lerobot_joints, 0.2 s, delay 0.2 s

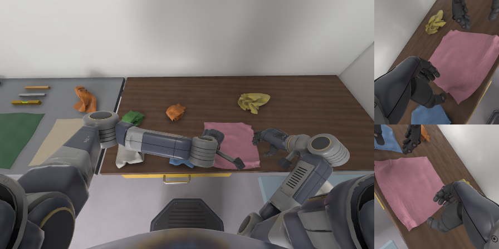R joints 79 0 -38 116 36 -99 -59, 358 -305 887, 2 0 -100, 88 48 1, 40, tips 15 19 124, 21 75 125, 4 75 125, -12 75 122, -28 77 109. L joints 4 57 -99 103 19 -80 77, 356 -109 887, 2 0 -100, -88 47 -1, 41, tips 15 -19 124, 21 -74 125, 4 -74 125, -12 -75 122, -28 -77 109. Torso joints 622. Base. Head 0 57. Camera 102 -1 1469, 54 0 -84, 0 -100 0
{"right_j1.pos": 79.5, "right_j2.pos": 0.5, "right_j3.pos": -37.9, "right_j4.pos": 116.0, "right_j5.pos": 35.9, "right_j6.pos": -99.0, "right_j7.pos": -59.3, "right_grip.pos": 42, "right_thumb_x.pos": 15.3, "right_thumb_y.pos": 19.3, "right_thumb_z.pos": 124.3, "right_index_x.pos": 21.0, "right_index_y.pos": 74.5, "right_index_z.pos": 125.5, "right_middle_x.pos": 4.1, "right_middle_y.pos": 74.6, "right_middle_z.pos": 125.1, "right_ring_x.pos": -12.1, "right_ring_y.pos": 74.7, "right_ring_z.pos": 122.1, "right_little_x.pos": -27.7, "right_little_y.pos": 77.3, "right_little_z.pos": 109.0, "left_j1.pos": 4.2, "left_j2.pos": 57.3, "left_j3.pos": -98.7, "left_j4.pos": 102.8, "left_j5.pos": 19.4, "left_j6.pos": -80.1, "left_j7.pos": 76.6, "left_grip.pos": 42, "left_thumb_x.pos": 15.2, "left_thumb_y.pos": -18.8, "left_thumb_z.pos": 124.5, "left_index_x.pos": 20.7, "left_index_y.pos": -74.2, "left_index_z.pos": 125.3, "left_middle_x.pos": 3.8, "left_middle_y.pos": -74.4, "left_middle_z.pos": 125.1, "left_ring_x.pos": -12.5, "left_ring_y.pos": -74.8, "left_ring_z.pos": 121.6, "left_little_x.pos": -27.8, "left_little_y.pos": -76.8, "left_little_z.pos": 109.1, "t1.pos": 621.9, "forward.pos": 0.0, "left.pos": 0.0, "turn_left.pos": 0.0, "pan.pos": -0.1, "tilt.pos": 57.4}

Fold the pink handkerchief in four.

{"right_j1.pos": 75.8, "right_j2.pos": 9.0, "right_j3.pos": -39.6, "right_j4.pos": 113.3, "right_j5.pos": 39.6, "right_j6.pos": -98.8, "right_j7.pos": -51.2, "right_grip.pos": 42, "right_thumb_x.pos": 15.2, "right_thumb_y.pos": 18.8, "right_thumb_z.pos": 124.6, "right_index_x.pos": 20.8, "right_index_y.pos": 75.3, "right_index_z.pos": 125.0, "right_middle_x.pos": 4.2, "right_middle_y.pos": 74.8, "right_middle_z.pos": 125.3, "right_ring_x.pos": -12.1, "right_ring_y.pos": 74.7, "right_ring_z.pos": 122.0, "right_little_x.pos": -27.6, "right_little_y.pos": 77.3, "right_little_z.pos": 109.0, "left_j1.pos": 6.5, "left_j2.pos": 60.4, "left_j3.pos": -96.2, "left_j4.pos": 102.7, "left_j5.pos": 24.1, "left_j6.pos": -78.9, "left_j7.pos": 73.0, "left_grip.pos": 42, "left_thumb_x.pos": 15.2, "left_thumb_y.pos": -18.4, "left_thumb_z.pos": 124.2, "left_index_x.pos": 20.9, "left_index_y.pos": -74.8, "left_index_z.pos": 124.9, "left_middle_x.pos": 3.8, "left_middle_y.pos": -74.4, "left_middle_z.pos": 125.1, "left_ring_x.pos": -12.4, "left_ring_y.pos": -74.4, "left_ring_z.pos": 121.3, "left_little_x.pos": -27.5, "left_little_y.pos": -77.2, "left_little_z.pos": 109.7, "t1.pos": 622.4, "forward.pos": 0.1, "left.pos": 0.1, "turn_left.pos": 0.0, "pan.pos": -0.1, "tilt.pos": 57.4}
